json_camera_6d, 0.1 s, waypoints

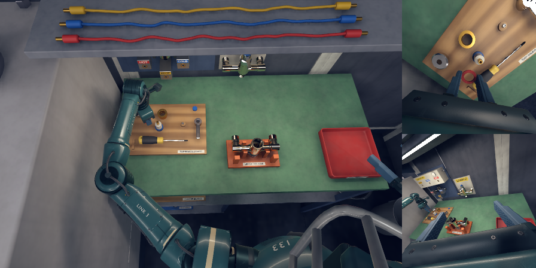R 488 49 646, -39 -68 62, 92 -29 26, 110. L -217 -62 1004, -1 41 91, 53 78 -34, 33. Base. Camera 994, 1 -40 -91
{"right": {"position": [0.488, 0.049, 0.646], "rotation": [0.003, -0.673, -0.740, 0.922, -0.285, 0.263], "gripper": 0.110}, "left": {"position": [-0.217, -0.062, 1.004], "rotation": [0.849, -0.479, 0.223, 0.528, 0.778, -0.339], "gripper": 0.033}, "base": [0.000, 0.000, 0.000]}

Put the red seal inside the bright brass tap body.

{"right": {"position": [0.488, 0.049, 0.646], "rotation": [0.003, -0.673, -0.740, 0.922, -0.285, 0.263], "gripper": 0.110}, "left": {"position": [-0.217, -0.062, 1.005], "rotation": [0.851, -0.478, 0.217, 0.525, 0.779, -0.342], "gripper": 0.029}, "base": [0.000, 0.000, 0.000]}
